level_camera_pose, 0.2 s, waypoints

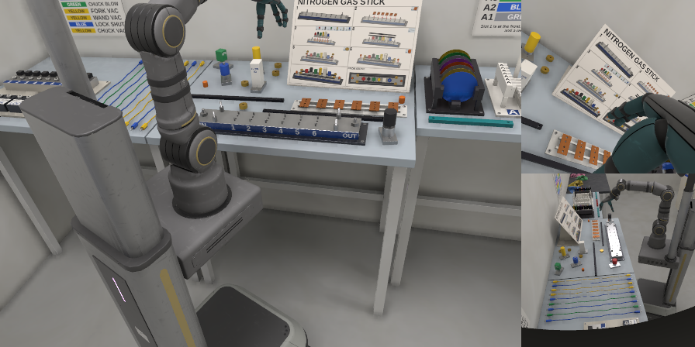R -6 368 1103, 0 100 0, 62 0 78, 81, tips 13 -10 103, 18 89 104, 3 90 105. Base. Camera 1509, -6 62 79, 100 9 0
R499592526500600500562500578081t500500500i500500500m500500500 B500500500

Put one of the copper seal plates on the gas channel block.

B506471515
